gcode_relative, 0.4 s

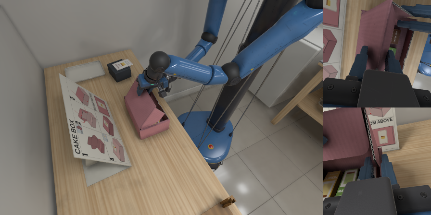R 541 -165 119, 98 -12 -14, -12 -99 1, 19. L 592 -81 183, 13 -37 -92, -97 12 -19, 36. Base. Camera 848 413 745, -38 -51 -77, -83 56 4

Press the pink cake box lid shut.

T1 G91 G1 X-53.5 Y-6.6 Z20.2
T2 G91 G1 X-8.5 Y0.4 Z-11.5 A-1.1 B-7.9 C-0.2 S34.6
